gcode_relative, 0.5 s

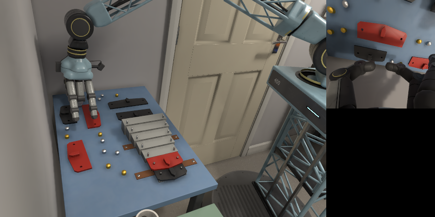R 921 -94 79, 13 8 -99, -45 89 1, 24, tips 0 -25 158, 30 124 157, 0 22 160, -30 124 157. Camera 743 665 555, -17 -83 -54, -99 13 11

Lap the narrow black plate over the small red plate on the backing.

G91 G1 X29.5 Y-22.2 Z-29.6 A0.0 B0.1 C-7.8 S23.8
